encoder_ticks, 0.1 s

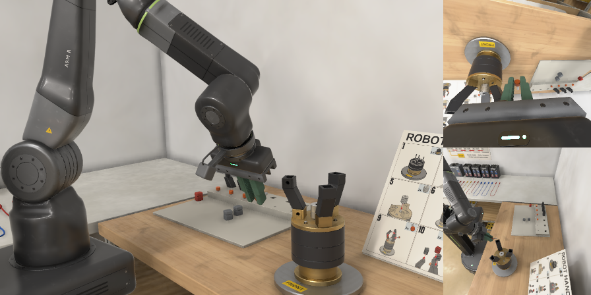R joints 56 25 103 40 47 -86, 332 -308 183, 50 11 -86, -8 99 8, 13. Torso joints 529. Base. Camera -394 -896 466, 72 67 -19, 67 -74 -4
2687,2335,3217,2501,2586,1070,13,529,0,0,2048

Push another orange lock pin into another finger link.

2719,2362,3180,2458,2566,937,0,529,0,0,2048
